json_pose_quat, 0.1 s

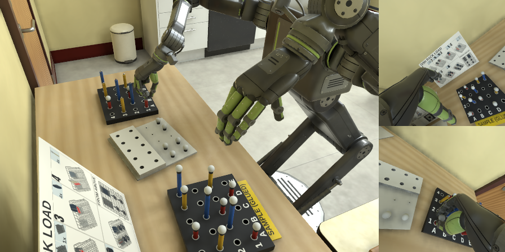R 521 -220 90, -1 0 -100, 98 -17 -1, 6, tips 14 36 124, 24 57 125, 6 59 125, -10 41 58, -22 41 53. L 477 369 360, 0 0 -100, -100 0 0, 96, tips 15 12 123, 21 -106 124, 4 -106 125, -13 -107 122, -28 -104 102. Base. Camera 737 717 678, -30 -73 -61, -93 38 0
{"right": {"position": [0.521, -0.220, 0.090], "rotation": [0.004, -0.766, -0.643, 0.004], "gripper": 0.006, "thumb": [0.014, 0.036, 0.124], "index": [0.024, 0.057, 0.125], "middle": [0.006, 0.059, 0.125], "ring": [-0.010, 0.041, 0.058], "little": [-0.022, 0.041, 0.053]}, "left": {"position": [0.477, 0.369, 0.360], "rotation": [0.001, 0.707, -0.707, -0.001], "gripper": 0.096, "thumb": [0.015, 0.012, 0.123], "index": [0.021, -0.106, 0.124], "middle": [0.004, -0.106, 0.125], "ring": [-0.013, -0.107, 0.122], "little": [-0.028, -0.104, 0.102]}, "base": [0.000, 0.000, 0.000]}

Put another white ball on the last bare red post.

{"right": {"position": [0.524, -0.238, 0.082], "rotation": [0.005, -0.764, -0.645, 0.001], "gripper": 0.000, "thumb": [0.014, 0.043, 0.122], "index": [0.023, 0.054, 0.125], "middle": [0.006, 0.054, 0.123], "ring": [-0.010, 0.042, 0.056], "little": [-0.022, 0.042, 0.052]}}
